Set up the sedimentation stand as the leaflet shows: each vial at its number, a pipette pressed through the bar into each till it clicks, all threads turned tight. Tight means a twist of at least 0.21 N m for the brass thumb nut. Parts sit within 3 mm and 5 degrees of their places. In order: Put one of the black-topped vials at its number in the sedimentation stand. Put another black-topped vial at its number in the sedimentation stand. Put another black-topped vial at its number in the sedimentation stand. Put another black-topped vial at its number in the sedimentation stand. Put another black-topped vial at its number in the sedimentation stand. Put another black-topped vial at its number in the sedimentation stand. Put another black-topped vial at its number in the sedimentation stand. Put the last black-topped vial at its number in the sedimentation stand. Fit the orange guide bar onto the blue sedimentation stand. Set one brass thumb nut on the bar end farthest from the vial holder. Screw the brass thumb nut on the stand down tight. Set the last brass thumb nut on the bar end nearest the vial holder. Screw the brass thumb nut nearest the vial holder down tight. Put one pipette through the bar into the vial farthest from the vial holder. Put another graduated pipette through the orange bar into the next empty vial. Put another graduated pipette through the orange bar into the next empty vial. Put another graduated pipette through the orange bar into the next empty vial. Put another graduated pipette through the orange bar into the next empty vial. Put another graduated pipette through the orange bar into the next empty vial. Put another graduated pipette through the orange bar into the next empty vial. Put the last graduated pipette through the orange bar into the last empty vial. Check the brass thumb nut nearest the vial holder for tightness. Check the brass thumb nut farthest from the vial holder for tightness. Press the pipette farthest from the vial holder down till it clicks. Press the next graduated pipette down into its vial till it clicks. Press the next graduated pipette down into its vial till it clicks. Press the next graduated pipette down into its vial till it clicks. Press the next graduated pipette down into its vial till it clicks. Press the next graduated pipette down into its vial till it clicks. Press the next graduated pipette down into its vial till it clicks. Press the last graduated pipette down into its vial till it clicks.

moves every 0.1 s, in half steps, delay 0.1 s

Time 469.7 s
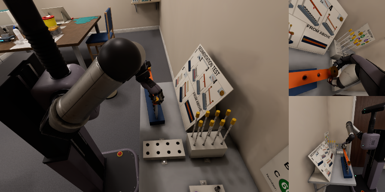C542 R501615367499600500579501439029t512519604i520561605m505559604r492536547e483535317

R497498500500358500500i500499500e491518373
R498498501500356500500t500499500i500499500m500501500r500499502
R498498501499364498500t501503500i499497500m500497501r500498508
R498498501500398497500i499499500m500500501
Rt501508499i499497500m500498500r500499504
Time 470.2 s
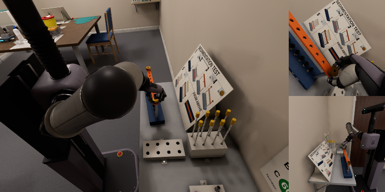C542 R501615367499600499595501532027t512520604i520560605m505559605r492534553e480539291

R497498503500476497500t501511497i499495499m500497498r500501498
R497500503500500500500t501511497m500496498r500500498
R497500503500538500500t501511497i500492498m500494498r500500498e507490533
R497498503500574500500r500500498
R498498504500604500500
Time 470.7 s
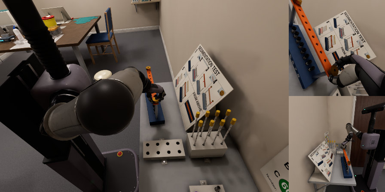C542 R501615367500600500594500534023t512524604i520560605m505558604r492534552e479540289

R498498504499620498500r500500498e517472618
R498498504499626498500t503511498m500496499r500500498
R498498501499628498500
R498498501499628498500e511498601
R498498501499622498500t503509498i499496500m500497500r500501499
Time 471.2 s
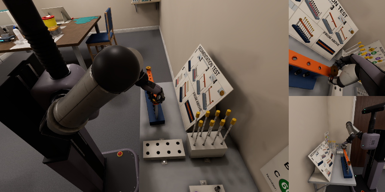C542 R501615367499600500588501452023t511522604i521559605m505557604r492534549e482535312

R498498501499592498500t501503499i500499500m500499500r500501500
R500500500499550498500t500499500i500501500m500501500r500500501
R500500500500488500500t500498500i500502500m500503500e501502492
R500500500500436500500t500498500i500503500m500503500
R500498500500398500500e495498427
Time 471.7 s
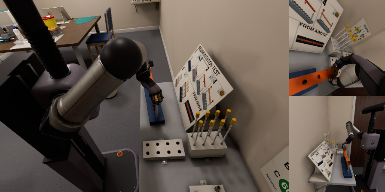C542 R501615367500600500572500430027t511520604i521561605m505559605r492535550e483536318

R499498498500380500500i500500499
R499498498500372500500i500499500
R497500500500370500500e490520382
R498500501500370500500t501498500
R498498501499376498500t502503500i499497500m500496500r500499506
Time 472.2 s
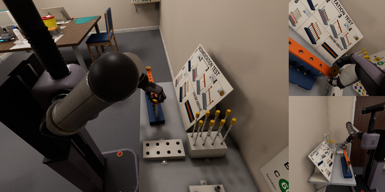C542 R501615367499600500600501495029t511519604i521561605m505560605r492535550e482536303

R498498501500408497500i499499500m500499500
Rt502508499i499497500m500498500r500500503
R497498503500478500500t502511497i499495499m500496498r500501498
R497498503500502500500t501509498r500500497
R498498504500538500500t501509498i499493499m500494499r500500498
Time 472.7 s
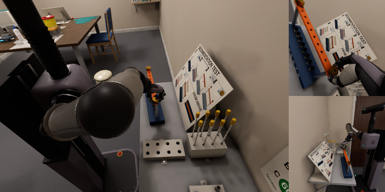C542 R501615367500600500591500542023t513523604i520560605m505558605r492534552e480541288

R498498504500574500500t501510498i500492499m500494499r500500498e513478570
R498498504500604500500t501511497r500500498
R497500503499618498500i499493498r500500498
R497498503499626498500r500500498e514480617
R497498503499628498500
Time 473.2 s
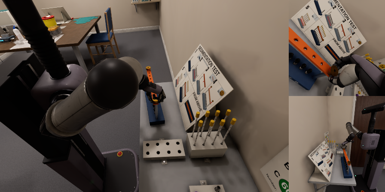C542 R501615367499600500599501483022t511523604i520559605m505557605r492534550e482536304

R498498501499628498500t503509498i499496499m500497499r500501498
R498498501499622498500e511506586
R498498501499590498500t504510497
Rt504512497i499495499m500496498r500501499
R500498500500524500500
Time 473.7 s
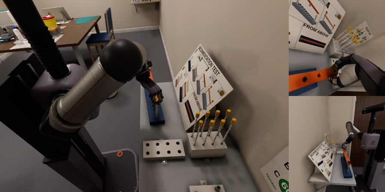C542 R501615367499600500567500426023t511522604i520559605m505557605r492535548e483536318

hold
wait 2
Rt502509498i499496499m500497499
R500500500500496500500t501503500i500499500m500499500
R502500499500464500500t500499500i500501500m500501500
R500500500500426500500t500498500i500502500m500502500e495494454
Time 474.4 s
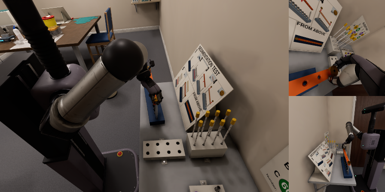C542 R501615367499600500562501421023t512522604i520559605m505557605r492536547e484537320

R500500500500394500500t500498500i500503500m500503500
R499498498500378500500e493500409
R497498500500374500500t500499500i500501500
R497498500500372500500i500499500e489520383
R498500501500370500500t500499500i500499500m500501500r500499502
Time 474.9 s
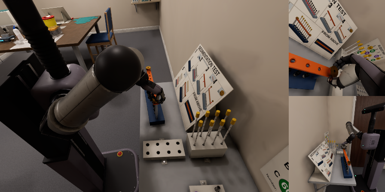C542 R501615367499600500598501478029t512519604i520562605m505560605r492536547e482536303

R498498501500376497500t501503500i500496500m500497500r500498508
R498498501500408497500i500499500m500499500
Rt501508499i500497500m500497500r500499504
Rt501511498i499495499m500496499r500501498
R497498503500502500500t501511497r500500498
